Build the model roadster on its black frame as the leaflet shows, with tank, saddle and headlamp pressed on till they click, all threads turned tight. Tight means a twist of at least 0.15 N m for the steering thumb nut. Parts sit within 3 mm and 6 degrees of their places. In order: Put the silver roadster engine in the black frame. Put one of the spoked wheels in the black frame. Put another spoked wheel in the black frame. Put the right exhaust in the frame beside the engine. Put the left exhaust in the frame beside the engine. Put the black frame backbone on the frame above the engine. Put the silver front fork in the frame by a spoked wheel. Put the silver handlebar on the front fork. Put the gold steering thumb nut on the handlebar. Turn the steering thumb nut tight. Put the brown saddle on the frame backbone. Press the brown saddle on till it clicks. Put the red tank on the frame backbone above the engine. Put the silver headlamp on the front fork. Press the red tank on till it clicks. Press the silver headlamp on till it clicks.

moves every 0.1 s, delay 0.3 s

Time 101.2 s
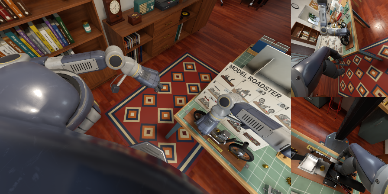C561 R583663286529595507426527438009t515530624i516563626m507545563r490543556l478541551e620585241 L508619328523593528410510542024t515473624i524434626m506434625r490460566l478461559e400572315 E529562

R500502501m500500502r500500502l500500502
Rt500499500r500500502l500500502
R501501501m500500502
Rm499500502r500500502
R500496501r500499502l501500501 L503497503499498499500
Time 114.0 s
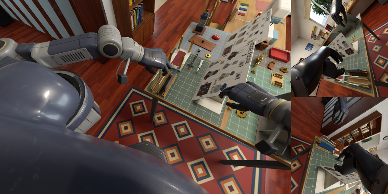C562 R574597297512592537440477576009t515529624i515564626m507543574r490540566l478539560e616587195 L513597331525592529403523511024t515473624i524434626m506434625r490460566l478461559e399563313 E529562

B500550500
B500547501
B500544501
B500541500
B500538500
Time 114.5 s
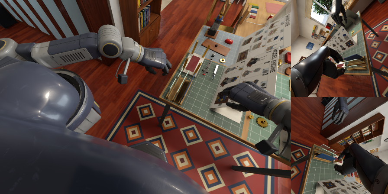C562 R574597297512592537440477576009t515529624i515564626m507543574r490540566l478539560e616587195 L513597331525592529403523511024t515473624i524434626m506434625r490460566l478461559e399563313 E529562

B500534500
B500531500
B500527500
B500524500
B500520500
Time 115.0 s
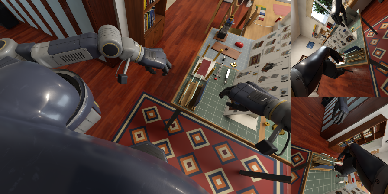C562 R574597297512592537440477576009t515529624i515564626m507543574r490540566l478539560e616587195 L513597331525592529403523511024t515473624i524434626m506434625r490460566l478461559e399563313 E529562

B500516500
B500512501
B500508501
B500504500
hold
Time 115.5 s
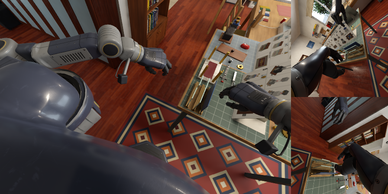C562 R574597297512592537440477576009t515529624i515564626m507543574r490540566l478539560e616587195 L513597331525592529403523511024t515473624i524434626m506434625r490460566l478461559e399563313 E529562

hold
hold
hold
hold
hold
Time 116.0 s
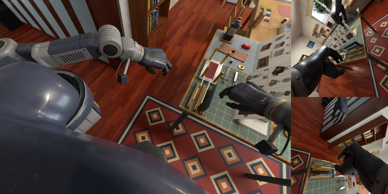C562 R574597297511592537440476576009t515529624i515564626m507543574r490540566l478539560e615587195 L513597331525592529403523511024t515473624i524434626m506434625r490460566l478461559e398563314 E529562

B500503497
B501507491
B501513483
B502518477
B502523471
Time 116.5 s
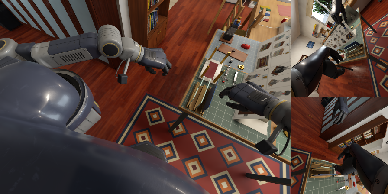C562 R574597298511592538440476576009t515529624i515564626m507543574r490540566l478539560e615587196 L513597331525592529403523511024t515473624i524434626m506434625r490460566l478461559e398563314 E529562

B503527464
B503532458
B504537453
B505541447
B506544442
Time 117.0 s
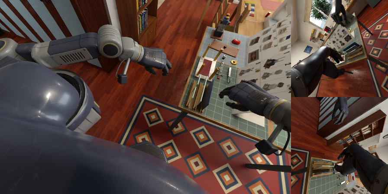C562 R574597298511592537440476576009t515529624i515564626m507543574r490540566l478539560e615587196 L513597331525592529403523511024t515473624i524434626m506434625r490460566l478461559e398563314 E529562

B507548437
B507552433
B507554429
B508556426
B509559423
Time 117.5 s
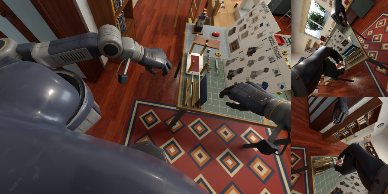C562 R574597298511592538440476576009t515529624i515564626m507543574r490540566l478539560e615587196 L513597332525592529403523511024t515473624i524434626m506434625r490460566l478461559e398563314 E529562

B509561421
B509562419
B509563418
B510564417
B510564417
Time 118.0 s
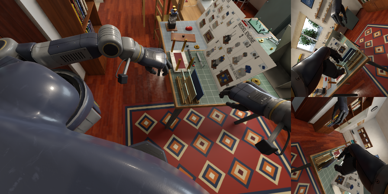C562 R574597298511592538440476576009t515529624i515564626m507543574r490540566l478539560e615587196 L513597332525592529403523511024t515473624i524434626m506434625r490460566l478461559e398563314 E529562

B509563417
B509562419
B509561420
B509560421
B509558424
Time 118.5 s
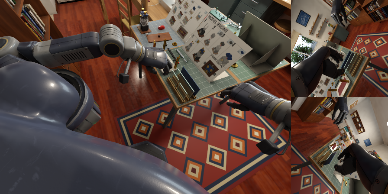C562 R577596299512592538440477576009t515529624i515564626m507543574r490540566l478539560e621587197 L516596333526592529403524511024t515473624i524434626m506434625r490460566l478461559e406563318 E529562

B508555427
B507553431
B506550435
B506547440
B506542445
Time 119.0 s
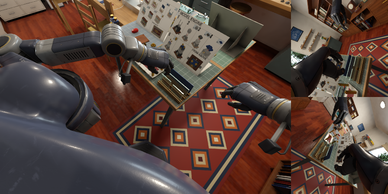C562 R577596298512592538440476576009t515529624i515564626m507543574r490540566l478539560e619587196 L516596332525592529403523511024t515473624i524434626m506434625r490460566l478461559e405562318 E529562

B505538450
B504534455
B504531461
B503526467
B502521473
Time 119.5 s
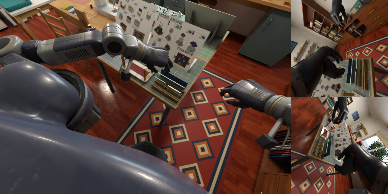C561 R576597302512592537440477576009t515529624i515564626m507543574r490540566l478539560e619586203 L515596336525592529403523511024t515473624i524434626m506434625r490460566l478461559e403563321 E529562

B501515479
B500510486
B500505493
B501504498
B503508497
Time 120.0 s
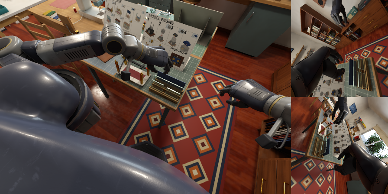C561 R576596301512592538440477576009t515529624i515564626m507543574r490540566l478539560e619586202 L515596335525592529403523511024t515473624i524434626m506434625r490460566l478461559e403563321 E529562

B505517493
B508526489
B510534486
B513540483
B515547481
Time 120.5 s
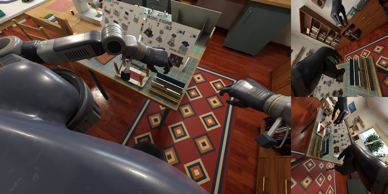C561 R576597302511592538440476576009t515529624i515564626m507543574r490540566l478539560e619586204 L515596336525592530403522511024t515473624i524434626m506434625r490460566l478461559e402563321 E529562

B517552478
B519557474
B522560472
B522563473
B522565475
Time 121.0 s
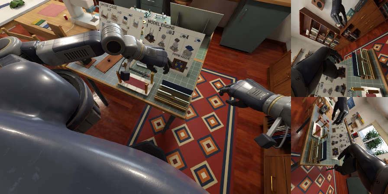C561 R574597301511592538440476576009t515529624i515564626m507543574r490540566l478539560e615586203 L513597335524592529403522511024t515473624i524434626m506434625r490460566l478461559e397564319 E529562

B522566475
B521564474
B519561474
B517557475
B516554476
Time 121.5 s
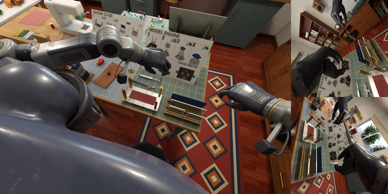C562 R574597297512592537440477576009t515529624i515564626m507543574r490540566l478539560e617587194 L513597331525592529403523511024t515473624i524434626m506434625r490460566l478461559e400563312 E529562

B515549479
B513543482
B511536485
B510529486
B507521490
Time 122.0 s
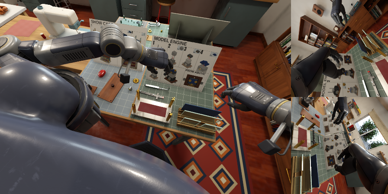C562 R578596298512592537440477576009t515529624i515564626m507543574r490540566l478539560e620587194 L517596332526592529403524511024t515473624i524434626m506434625r490460566l478461559e406562317 E529562

B504513495
hold
L505501493
hold
R503503501 L504503501
